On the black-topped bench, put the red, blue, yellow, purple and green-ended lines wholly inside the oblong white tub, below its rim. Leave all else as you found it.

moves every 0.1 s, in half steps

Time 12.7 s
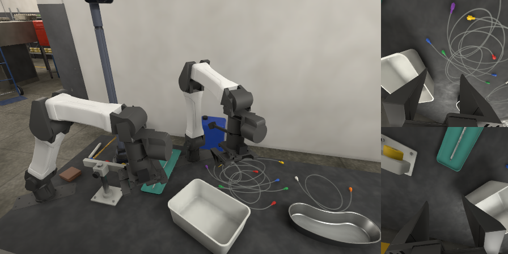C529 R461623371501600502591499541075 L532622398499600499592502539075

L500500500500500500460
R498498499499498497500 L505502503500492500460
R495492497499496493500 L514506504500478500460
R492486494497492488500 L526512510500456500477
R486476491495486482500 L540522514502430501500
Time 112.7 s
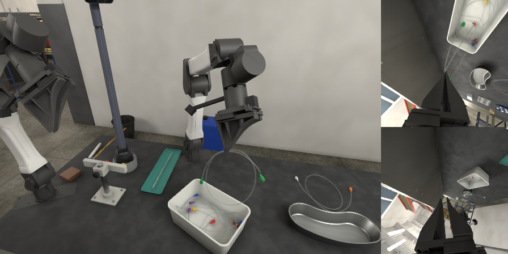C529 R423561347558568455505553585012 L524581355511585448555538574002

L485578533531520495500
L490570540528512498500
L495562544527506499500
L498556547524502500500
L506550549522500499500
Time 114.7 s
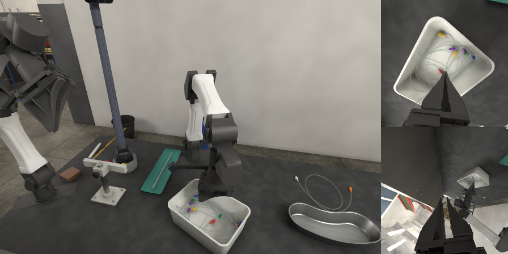C529 R423561347558568455505553585012 L509633362498600502519498598002

L502588435496438494500
L504568444495452496500
L503550460495466496500
hold
hold
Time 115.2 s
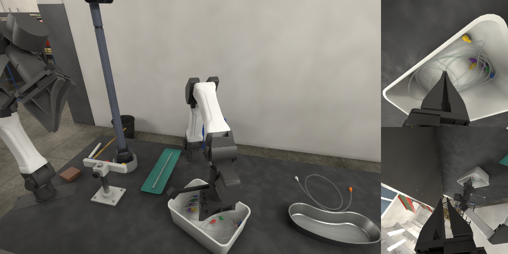C529 R423561347558568455505553585012 L509643354499600499493501600002

hold
hold
L502522501505496498500
L501522503
hold
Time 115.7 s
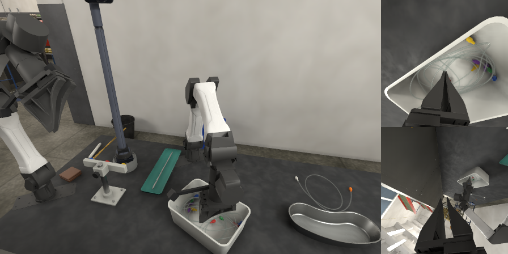C529 R423561347558568455505553585012 L510643352499600498490502599001

hold
hold
hold
hold
hold
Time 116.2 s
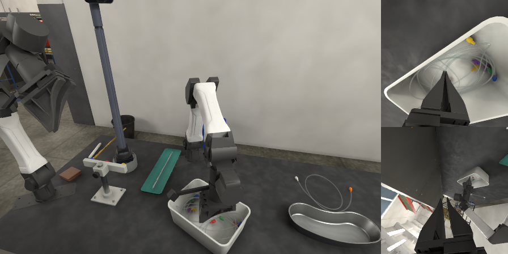C529 R423561347558568455505553585012 L510643352499600498490502599001

hold
hold
L496522505505510498500
L491522509505526498500
L482522514505548498500
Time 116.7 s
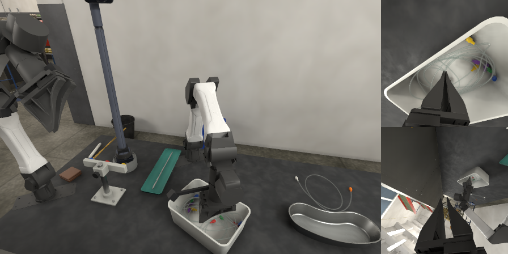C529 R423561347558567455505553585012 L509643352499600498491502600001

L478520518504570497500
L473518520504584497500
L472514522502590496500
L476514518502584496500
L483512512502570496500
